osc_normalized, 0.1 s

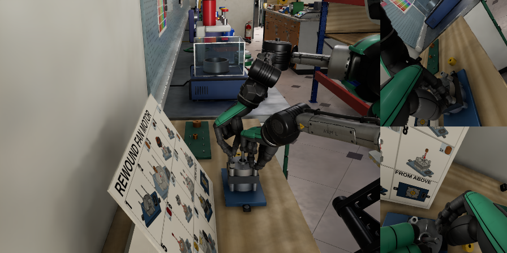R 491 -25 957, -14 14 -98, 93 -33 -18, 0, tips 16 43 123, 23 50 124, 5 43 120, -10 42 56, -22 42 51. L 433 37 950, 16 -15 -97, -17 97 -18, 0, tips 14 -44 122, 21 -43 122, 4 -55 126, -10 -43 56, -22 -41 51. Base. Camera 574 761 1363, 3 -92 -39, -100 -2 -3

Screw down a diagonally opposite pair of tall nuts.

[0.000, 0.000, 0.000, 0.002, 0.000, 0.014, 1.00, -0.002, -0.057, 0.019, 0.008, 0.037, 0.009, 0.001, 0.047, 0.009, 0.000, -0.003, 0.010, 0.003, -0.003, 0.006, 0.003, -0.002, -0.002, -0.002, 0.005, 0.017, 1.00, -0.009, 0.078, 0.034, 0.013, -0.054, 0.015, 0.004, -0.049, 0.017, 0.001, 0.005, 0.018, -0.003, 0.001, 0.010, 0.000, 0.000, 0.000]
